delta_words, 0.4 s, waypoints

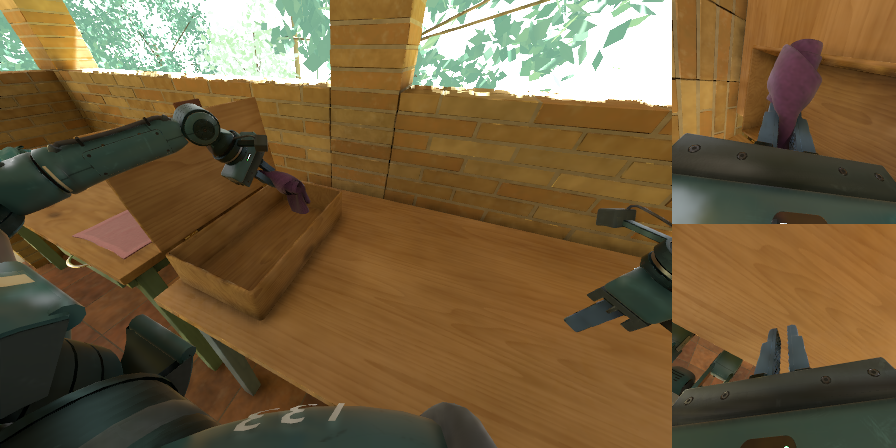R 365 316 174, -6 99 16, 94 0 35, 11. L -162 267 530, 43 76 48, -33 63 -70, 13. Base. Head 25 38. Camera 515, 0 62 79, 100 0 0

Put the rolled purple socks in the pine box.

L left 16 down 39 away 21 tipaway 7 tipright 3 close 6 B500500500
